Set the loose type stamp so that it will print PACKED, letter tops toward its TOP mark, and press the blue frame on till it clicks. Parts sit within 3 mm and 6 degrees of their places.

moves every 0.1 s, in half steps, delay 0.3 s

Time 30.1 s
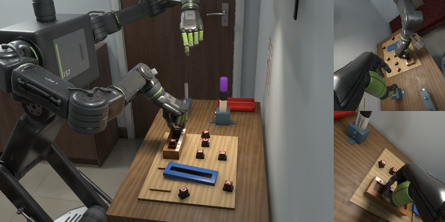C527 R501646498501600500598499481005t516533624i515560626m507545562r490543556l478542551e447593431 L515590538500600501505499600020t515478624i515429625m507457574r490460566l479461560e486563626

R496500499
hold
hold
R498498500t501514496i503485495
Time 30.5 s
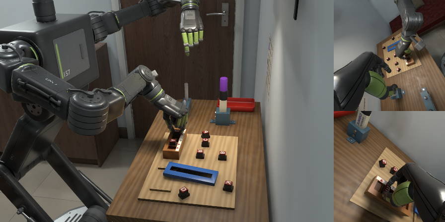C527 R501647498501600500598499480005t516533624i515560626m507545562r490543556l478542551e446594431 L515590538500600501505499600020t515478624i515429625m507457574r490460566l479461560e486563626

R498496500t500499500i500499500
R498494500t500498500i500502500
R498492500t500497500i499504500
R498488500t500491499i499510499m500500502r500499502l500499501
R500482500t499491500i499510499m500497504r501497503l501497503
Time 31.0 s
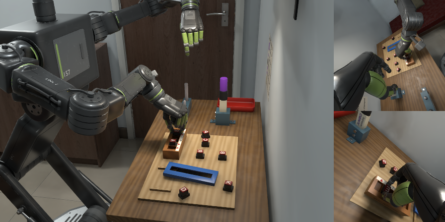C527 R501647498501600500598499480008t516530624i515562626m507545562r490543556l478542551e447594431 L515590538500600501505499600020t515478624i515429625m507457574r490460566l479461560e486563626

R508472501500492500500t499495500i500506500m500500505r500498506l501498505
R520464503500484500500i500501500m500500506r500499504l500499503
R540472506500472500500m500500506r500500503l500500502
R557486508500460500500m500500506r500500502l500501503
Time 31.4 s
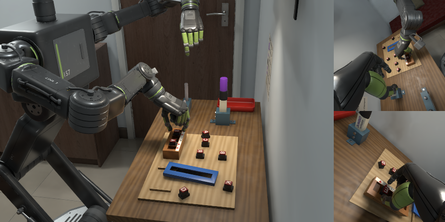C527 R502644498501600500598499483020t515522624i515572625m507543566r490540560l479539554e447591431 L515590538500600501505499600020t515478624i515429625m507457574r490460566l479461560e486563626

R569498512500450500500m500499503r500500502
R573504513500446500500m500500502r500500502
R565514511500452498500r500500502l500500501
R553522508502462498500r500500502
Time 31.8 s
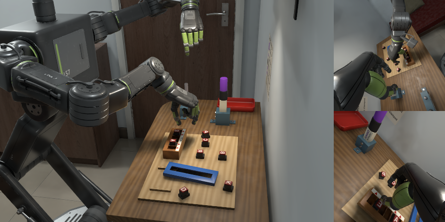C527 R513641500500600500599500510020t515522624i515571625m507543573r490540563l478540558e448587432 L515590538500600501505499600020t515478624i515429625m507457574r490460566l479461560e486563626

R532522505502474498500
R514514502500486498500l501499501
R502506500
R498502500500500500500
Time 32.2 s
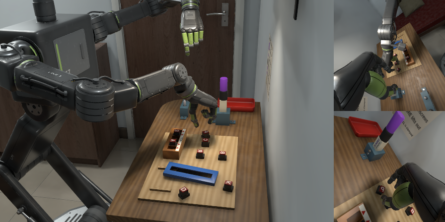C527 R525645502500600500592500538020t515522624i515571625m507543574r490540565l478540559e451588436 L515590538500600501505499600020t515478624i515429625m507457574r490460566l479461560e486563626

hold
hold
R496510499t500504500i500496500
R496522499
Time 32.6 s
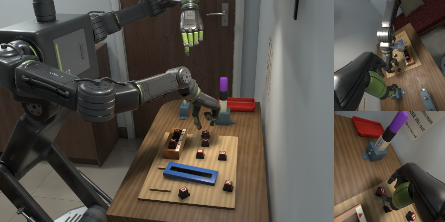C527 R526646503500600500592500540020t515522624i515571625m507543574r490540566l479539559e451589437 L515590538500600501505499600020t515478624i515429625m507457574r490460566l479461560e486563626

R496530499t500504500i500495500
R498526500t500504500i500495500
R498518500i501495500
R498508500t500503500i501495500
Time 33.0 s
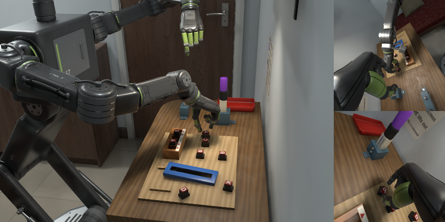C527 R526650503500600500592500540014t515526624i515567625m507543574r490540566l479539559e451591437 L515590538500600501505499600020t515478624i515429625m507457574r490460566l479461560e486563626

R496502499t500504500i501495500
Ri500495500e498512502
Rt500503499i500496499
Rt501513496i502486495m500500498r500501498l500500498
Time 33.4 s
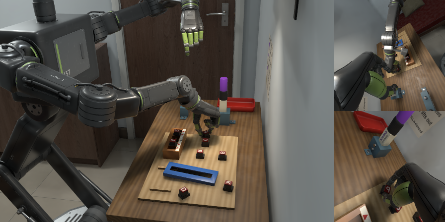C527 R526653503500600500592500540008t515530624i516562626m507543574r490540566l479539559e451592438 L515590538500600501505499600020t515478624i515429625m507457574r490460566l479461560e486563626

Rt502523491i504477489m500500497r500500497
R498498498t503527489i505475488m500500497r500500497l501500497
Rt503527489i505475488m500500497r500500497
R495492495500502500500m500500497r500500497l501501497
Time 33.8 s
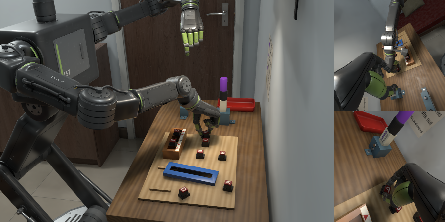C527 R526653503500600500592500540005t515531624i516559625m507544572r490540564l479539558e451594438 L515590538500600501505499600020t515478624i515429625m507457574r490460566l479461560e486563626

R487484492500506500500m500500497r500500497
R471468478500516498500m500500497r500500497l500500498
R453454463500528498500m500500497r500501497l500500498
R435444446500538500500
R424444438500546500500m500500497r499501498l500501498
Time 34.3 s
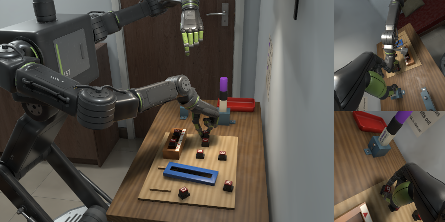C527 R524651501500600500593500537005t515532624i516559625m507544568r490540560l479540554e449592434 L515590538500600501505499600020t515478624i515429625m507457574r490460566l479461560e486563626

R421454434500550500500
R419470434500550500500
R430488441500544500500m499501498r500501499l500501499
R444500454500536500500
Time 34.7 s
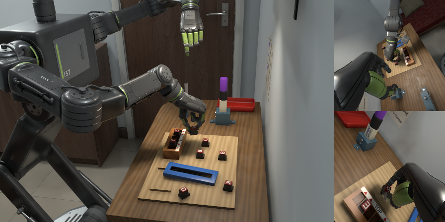C527 R508639488501600500600499503005t515532624i516559625m507544564r490541557l479540552e441588422 L515590538500600501505499600020t515478624i515429625m507457574r490460566l479461560e486563626

R466510471500522502500
R482514485500510502500r500502499
R491512495
R496506497
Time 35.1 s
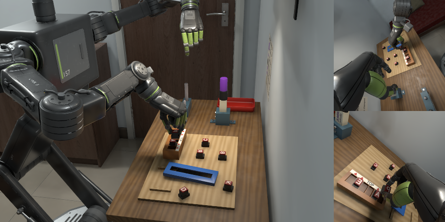C527 R497639478502600500597498478005t515532624i516559625m506545562r490542556l478541551e434588416 L515590538500600501505499600020t515478624i515429625m507457574r490460566l479461560e486563626

R498502500
hold
hold
hold
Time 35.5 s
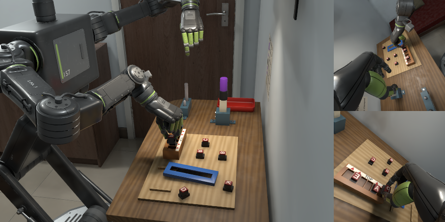C527 R496640477501600500597499476005t515532624i516559625m506545562r490543556l478541551e434589415 L515590538500600501505499600020t515478624i515429625m507457574r490460566l479461560e486563626

R498500498
R498502498500502502500
R496506497
R496508499
R498510500
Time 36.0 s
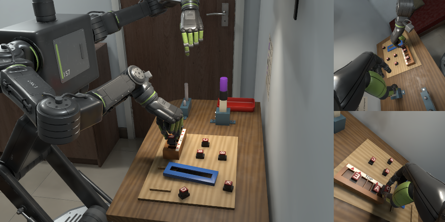C527 R496641477501600500597499476005t515532624i516559625m506545562r490543556l478541551e434590416 L515590538500600501505499600020t515478624i515429625m507457574r490460566l479461560e486563626

R498510500
R496508499
R496508497
R498510498
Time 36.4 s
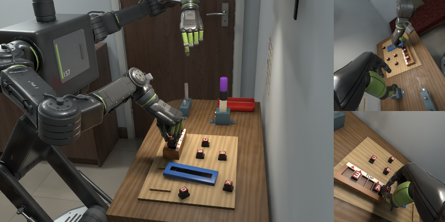C527 R496643477500600499597500475005t515532624i516559625m506545562r490543556l478541551e434591416 L515590538500600501505499600020t515478624i515429625m507457574r490460566l479461560e486563626

R498510500
R498510500
R498510500
R498506498
